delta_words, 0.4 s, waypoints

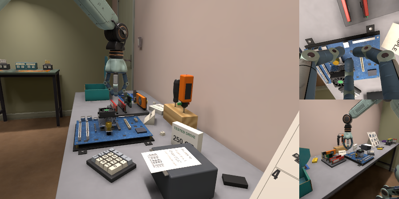R -140 176 779, 0 100 -2, 92 0 -39, 16, tips 0 -17 144, 14 8 143, -13 8 143. Base. Camera 303, 1 25 97, 100 -4 0

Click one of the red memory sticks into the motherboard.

R right 7 down 20 away 74 tipaway 1 ccw 31 tipleft 1 close 7t500502501i499499501m501499501
